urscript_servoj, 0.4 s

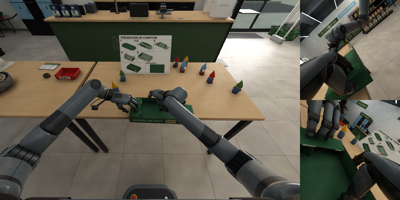R joints 24 26 -37 101 28 -53 9, 604 -31 788, 17 12 -98, 76 61 21, 96, tips 17 -11 122, 28 97 125, 6 107 125, -18 107 121. L joints 26 46 -25 100 101 -71 -62, 519 113 819, 1 -33 -94, 4 94 -33, 36, tips 17 -21 124, 26 -75 125, 6 -72 122, -15 -73 121. Torso joints 591. Base. Head 0 48. Camera 123 1 1345, 67 0 -74, 0 -100 0
servoj([0.4171, 0.4544, -0.6515, 1.7597, 0.4972, -0.9294, 0.1612]) # right
rq_move(0) # right
set_thumb([0.017, -0.011, 0.122]) # right
set_index([0.028, 0.097, 0.125]) # right
set_middle([0.006, 0.107, 0.125]) # right
set_ring([-0.018, 0.107, 0.121]) # right
servoj([0.4482, 0.7955, -0.4376, 1.7512, 1.7647, -1.2458, -1.0882]) # left
rq_move(158) # left
set_thumb([0.017, -0.021, 0.124]) # left
set_index([0.026, -0.075, 0.125]) # left
set_middle([0.006, -0.072, 0.122]) # left
set_ring([-0.015, -0.073, 0.121]) # left
set_torso([0.591])
set_base([0.000, 0.000, 0.0000])
set_head([0.0016, 0.8386])

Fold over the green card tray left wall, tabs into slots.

servoj([0.4250, 0.4508, -0.6507, 1.7512, 0.5025, -0.9346, 0.1602]) # right
rq_move(13) # right
set_thumb([0.013, -0.007, 0.122]) # right
set_index([0.028, 0.094, 0.126]) # right
set_ring([-0.018, 0.106, 0.121]) # right
servoj([0.5095, 0.8124, -0.5095, 1.7880, 1.6589, -1.2529, -0.9819]) # left
rq_move(147) # left
set_thumb([0.017, -0.019, 0.124]) # left
set_index([0.026, -0.077, 0.125]) # left
set_middle([0.006, -0.075, 0.126]) # left
set_ring([-0.015, -0.074, 0.121]) # left
set_torso([0.588])
set_base([0.000, 0.000, -0.0012])
